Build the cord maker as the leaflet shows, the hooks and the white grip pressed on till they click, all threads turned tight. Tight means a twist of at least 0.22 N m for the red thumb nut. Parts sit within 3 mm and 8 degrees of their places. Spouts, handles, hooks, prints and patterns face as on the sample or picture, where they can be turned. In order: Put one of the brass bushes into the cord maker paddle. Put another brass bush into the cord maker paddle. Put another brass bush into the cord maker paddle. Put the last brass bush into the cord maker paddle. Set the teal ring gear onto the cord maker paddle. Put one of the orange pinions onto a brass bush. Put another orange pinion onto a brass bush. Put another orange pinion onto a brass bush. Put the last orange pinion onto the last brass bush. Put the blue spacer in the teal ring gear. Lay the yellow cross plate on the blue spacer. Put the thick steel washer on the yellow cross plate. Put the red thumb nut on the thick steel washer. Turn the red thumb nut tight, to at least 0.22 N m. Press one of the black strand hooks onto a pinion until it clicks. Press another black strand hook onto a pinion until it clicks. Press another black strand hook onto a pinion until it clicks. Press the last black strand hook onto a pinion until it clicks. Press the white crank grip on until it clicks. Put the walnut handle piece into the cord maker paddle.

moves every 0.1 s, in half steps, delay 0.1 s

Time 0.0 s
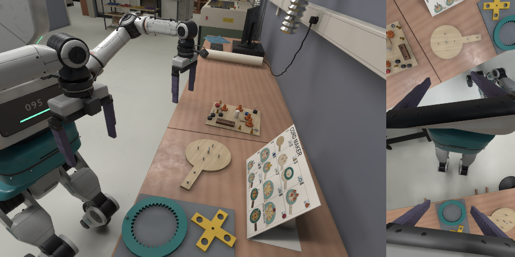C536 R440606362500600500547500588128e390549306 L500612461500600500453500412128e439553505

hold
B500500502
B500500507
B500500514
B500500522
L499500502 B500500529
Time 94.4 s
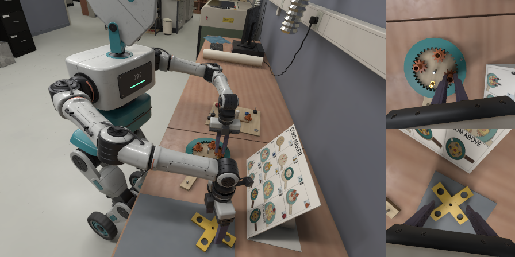C536 R531675348500600500518500402098e458595356 L546670438501600500600499493019e536603512

L500502500500540500500
hold
L500500500
L500500500500500500500
hold
L500500500
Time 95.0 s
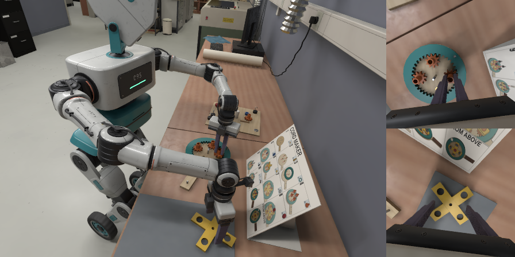C536 R531675348500600500518500402098e458595356 L546671438500600500590500457019e536603512

L500506500
L502512501
L502514501
L500510500
L498506499
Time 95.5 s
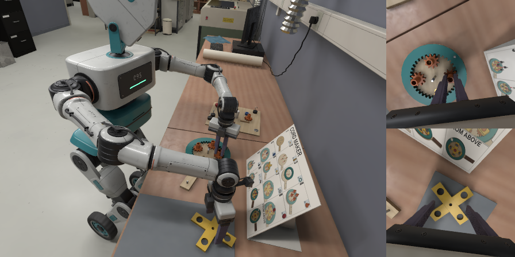C536 R531675348500600500518500402098e458595356 L546673438500600500590500457019e535604512

hold
L500500500
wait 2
L500502500
L500506500
L500508500
L500506500500502500510
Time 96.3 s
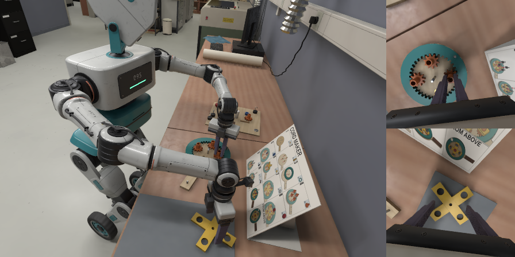C536 R531675348500600500518500402098e458595356 L546674438500600500590500457019e535605512

hold
hold
hold
hold
hold
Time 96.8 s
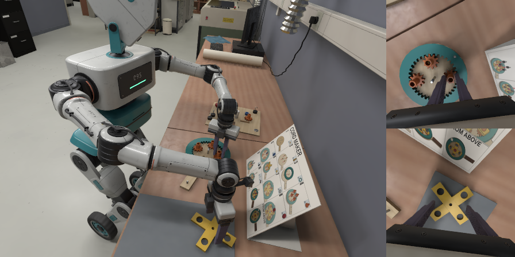C536 R531675348500600500518500402098e458595356 L546675438500600500590500456029e535605512

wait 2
L500494500
L500486500
L500474500
L501462502500500500507
L508450510
L516446525
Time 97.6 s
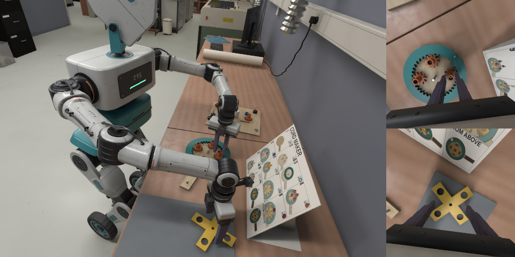C536 R531675348500600500518500402098e458595356 L546671438500600500590500456029e536603513

L531460549
L545480574
L553492588
L555496591500502500500
L557498591
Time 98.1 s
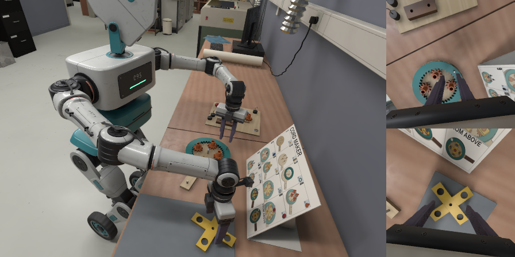C536 R531675348500600500518500402098e458595356 L554661451501600500590499456036e536598526

L557498591
L557498591502500501500
L557498591502502501500
L557496591
L557496591
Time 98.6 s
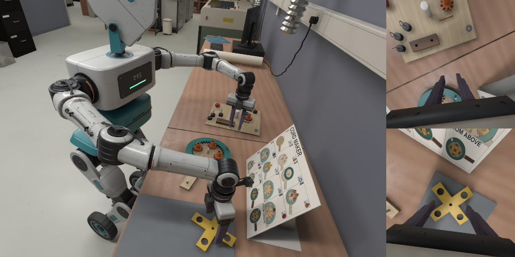C536 R531675348500600500518500402098e458595356 L570660478500600500589500455036e532598543

L557498591
L557498591e489490528
L555496591500502500500e490486524
L555496591
L557498591
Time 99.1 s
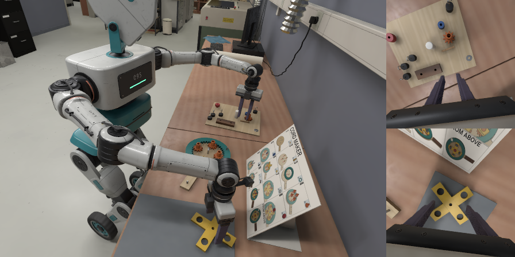C536 R531675348500600500518500402098e458595356 L586659503500600499589500454036e529595552

L557498589
L552502584502502499500
L547510574
L534530552
L518546527
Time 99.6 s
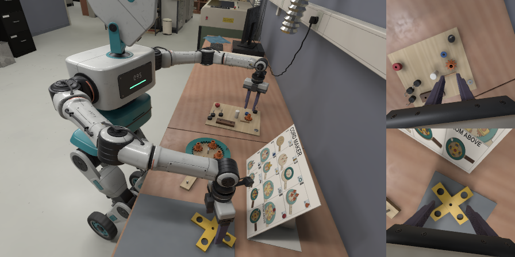C536 R531675348500600500518500402098e458595356 L600660526499600500588500453036e529595550

L508542510
L503528503501500498500
L501514498
L501508498
hold
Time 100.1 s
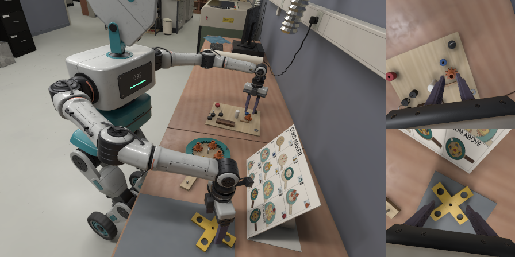C536 R531675348500600500518500402098e458595356 L603668530500600500588500453036e530598549

hold
hold
L501510498
L503522497
L503532497
L502532499
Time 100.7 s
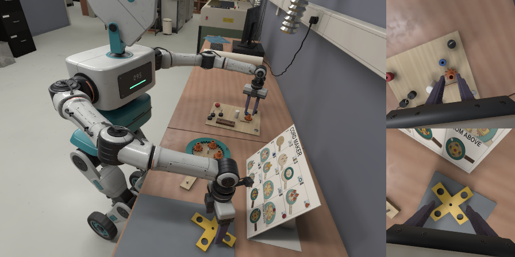C536 R531675348500600500518500402098e458595356 L603671530500600500588500453036e530599548

L500524500
L500512500
hold
hold
L500500500500500500464
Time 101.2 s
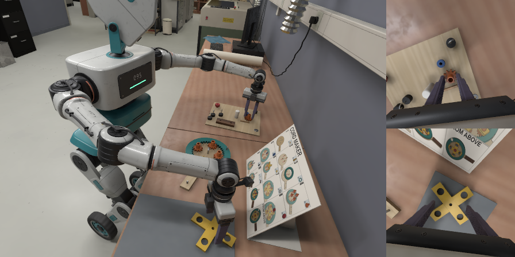C536 R531675348500600500518500402098e458595356 L603677529500600500588500453036e530602547

hold
hold
hold
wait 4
L500490500
L498476499
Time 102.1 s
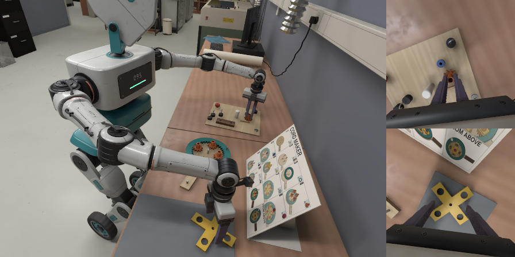C536 R531675348500600500518500402098e458595356 L603676529500600500588500453019e530602547

L493452494500498500500
L486436482500496500500
L467442458500496500500
L451460435499496502500
L438478420499496502500
